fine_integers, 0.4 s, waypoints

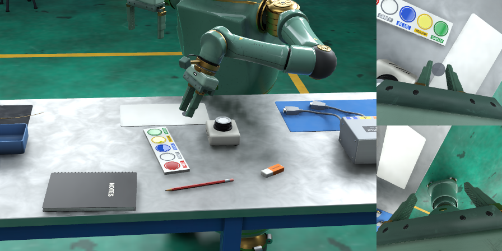R 462 -39 201, 0 0 -100, 0 -100 0, 110. L 571 216 53, 36 -19 -91, -44 -90 1, 31. Camera 1820 1204 839, -70 -55 -46, -63 78 3
46176,-3942,20063,31404,13,-10,11000,57127,21600,5306,29002,-6629,6159,3130

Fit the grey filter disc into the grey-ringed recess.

46216,-3921,20025,31411,17,-15,11000,70490,26386,6002,29005,-6619,6197,2870
